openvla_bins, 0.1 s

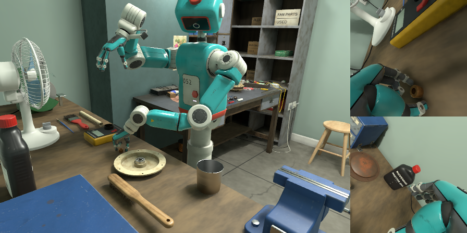R -178 -144 712, -2 94 33, -73 21 -65, 63, tips 10 -8 81, 14 69 82, 3 70 83, -8 70 80, -19 69 68. L -201 122 907, -2 95 32, 98 8 -15, 17, tips 10 -12 82, 10 -49 83, 4 -29 49, -6 -27 43, -14 -26 39. Camera 1288, 2 -95 -33

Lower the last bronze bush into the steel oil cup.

128 128 128 128 128 128 255 128 128 128 128 128 128 128 128 128 128 128 128 128 128 128 128 128 128 128 128 128 61 128 126 128 128 130 128 128 128 128 128 128 128 128 128 128
